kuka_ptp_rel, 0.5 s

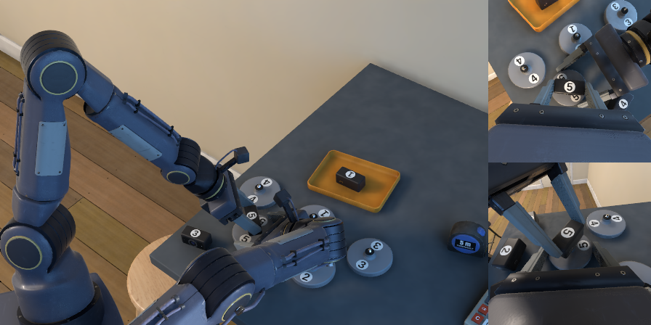R joints -28 84 -3 47 46 73 65, 462 258 887, -49 70 -52, 82 57 0, 89. L joints -21 21 -34 127 -34 2 20, 455 266 927, 50 0 -86, 0 -100 0, 59. Torso joints 524. Camera 357 -824 2162, 7 71 -70, 97 -20 -11

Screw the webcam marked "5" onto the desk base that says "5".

R: PTP_REL {A1 0.03, A2 0.01, A3 0.00, A4 0.05, A5 0.01, A6 -0.04, A7 -0.07}
R: GRIP(72.6)
L: PTP_REL {A1 43.86, A2 -2.52, A3 43.84, A4 -3.45, A5 7.58, A6 8.30, A7 -33.89}
L: GRIP(47.2)
